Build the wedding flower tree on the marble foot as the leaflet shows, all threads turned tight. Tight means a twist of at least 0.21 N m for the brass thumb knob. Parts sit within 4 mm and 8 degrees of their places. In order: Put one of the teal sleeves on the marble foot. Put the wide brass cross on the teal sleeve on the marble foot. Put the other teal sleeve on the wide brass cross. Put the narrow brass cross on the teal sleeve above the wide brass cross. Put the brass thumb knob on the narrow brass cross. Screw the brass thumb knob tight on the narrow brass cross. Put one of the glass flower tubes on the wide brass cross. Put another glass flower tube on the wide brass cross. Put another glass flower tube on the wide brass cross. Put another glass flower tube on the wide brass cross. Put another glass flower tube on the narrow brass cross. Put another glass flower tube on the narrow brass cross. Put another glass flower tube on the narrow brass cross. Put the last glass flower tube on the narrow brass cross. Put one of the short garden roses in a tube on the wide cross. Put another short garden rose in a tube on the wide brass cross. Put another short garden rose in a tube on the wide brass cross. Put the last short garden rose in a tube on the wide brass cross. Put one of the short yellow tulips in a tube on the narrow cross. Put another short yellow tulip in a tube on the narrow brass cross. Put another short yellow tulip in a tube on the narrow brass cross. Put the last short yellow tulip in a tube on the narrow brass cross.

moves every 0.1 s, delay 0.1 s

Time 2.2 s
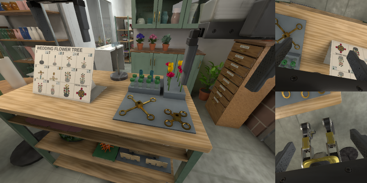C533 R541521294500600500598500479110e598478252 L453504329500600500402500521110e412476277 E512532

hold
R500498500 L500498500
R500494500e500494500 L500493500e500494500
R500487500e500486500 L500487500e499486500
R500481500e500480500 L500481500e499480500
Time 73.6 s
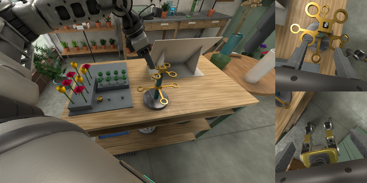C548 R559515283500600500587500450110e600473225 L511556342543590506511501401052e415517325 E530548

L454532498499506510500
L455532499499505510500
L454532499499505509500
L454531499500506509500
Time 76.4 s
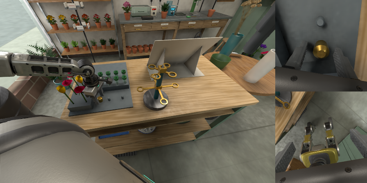C548 R559515283500600500587500450110e600473225 L447613341500600500483500401051e393529304 E530548

L500500500500500499462
hold
L500500500500500500500
hold
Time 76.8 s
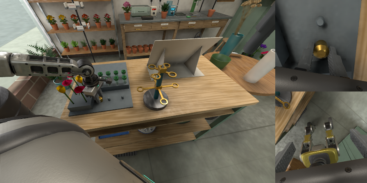C548 R559515283500600500587500450110e600473225 L447613341500600500483500401028e392529303 E530548

hold
L501489500
L503477500500499500500
L512466500500493500500
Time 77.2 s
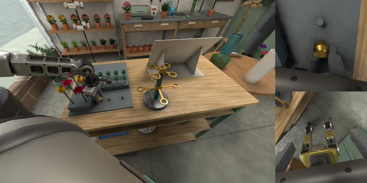C548 R559515283500600500587500450110e600473225 L447610341500600500483500401028e392528302 E530548

L523461501500487500500
L531461502500484500500
L533464501500482500500
Re500500500 L534468501500481500500e518493524
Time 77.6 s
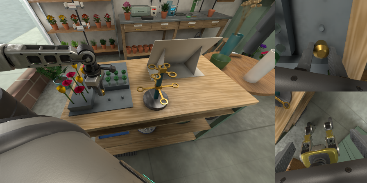C548 R559515283500600500587500450110e600473225 L457594341500600500502500400028e396527308 E530548

L534471501500480500500e521491525
L534471502500480500500e524490525
L534472501500481500500e526488524
L535472502500481499500
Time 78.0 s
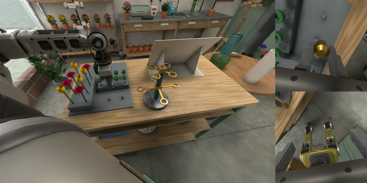C548 R559515283500600500587500450110e600473225 L472581342500600500531500405028e405523318 E530548

L534473501500481499500
L534472501500481500500
L534472501500481500500
L535472501500480500500
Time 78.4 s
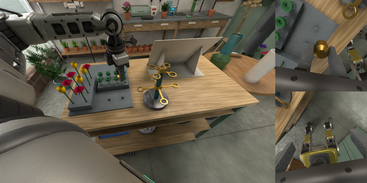C548 R559515283500600500587500450110e600473225 L486569342500600500556501417028e418517327 E530548

L534472501500480500500
L534472502500481500500
L534473502500481499500
L534472501500481499500e533480506
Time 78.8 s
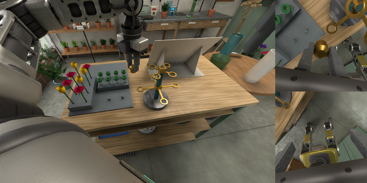C548 R559515283500600500587500450110e600473225 L501558343500600500577500436028e432511332 E530548

L534472501500481500500e535479504
L534472501501481500500e536480502
L535474501501481500500
L534479501500481500500
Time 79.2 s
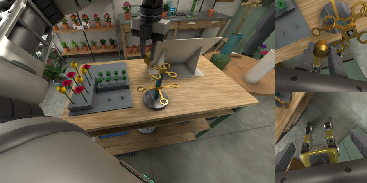C548 R559516283500600500587500450110e600473225 L515546343500600500592500460028e447502333 E530548

L533487501500482500500
L526505501500485499500
L517521501500490499500
L508523501500495500500
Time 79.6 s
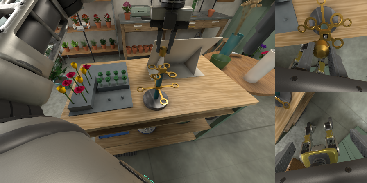C548 R559516283500600500587500450110e600473225 L528544344500600500599500484028e458501333 E530548

L503515501
L500507499
hold
hold
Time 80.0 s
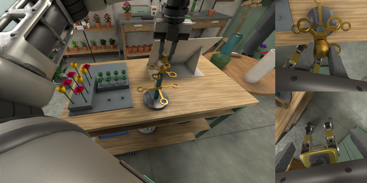C548 R559516283500600500587500450110e600473225 L529550344500600500599500486028e458503334 E530548

hold
L500505500
L499510500
L499511500
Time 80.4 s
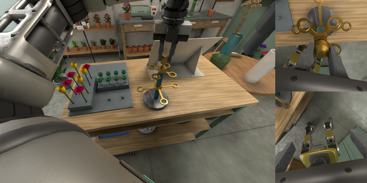C548 R559516283500600500587500450110e600473225 L529552344500600500599500486028e458504334 E530548

L500509500
L500505500
hold
hold
L500501501500521500500
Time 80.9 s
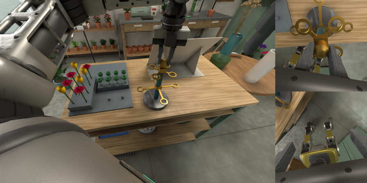C548 R559516283500600500587500450110e600473225 L529554344500600500599500486028e458505334 E530548

L500501501500543500500
L500501501500552500500
L500501501500552500500e501504501
L500501500500552500500
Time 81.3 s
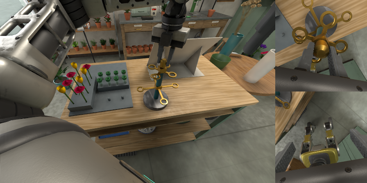C548 R559516283500600500587500450110e600473225 L529554344500600500575500434028e458507335 E530548

L500501500500552500500
L500501500500552500500
L500501500500552500500
L500501500500552500500
